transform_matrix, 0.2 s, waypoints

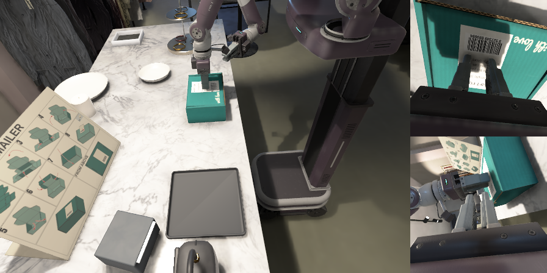R 387 -85 137, 69 70 -18, -12 -14 -98, 14. L 483 38 92, 1 0 -100, 1 100 0, 29. Base. Camera 451 879 663, 5 -69 -73, -100 2 -8
right matrix: 0.715 -0.117 0.690 0.387 -0.699 -0.136 0.702 -0.085 0.011 -0.984 -0.179 0.137; gripper: 0.014
left matrix: -1.000 0.013 0.005 0.483 0.013 1.000 0.002 0.038 -0.005 0.002 -1.000 0.092; gripper: 0.029
base: 0.000 0.000 0.000

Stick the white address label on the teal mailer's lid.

right matrix: 0.715 -0.117 0.690 0.387 -0.699 -0.135 0.702 -0.086 0.011 -0.984 -0.178 0.137
left matrix: -1.000 0.013 0.003 0.463 0.013 1.000 -0.001 0.038 -0.003 -0.001 -1.000 0.100
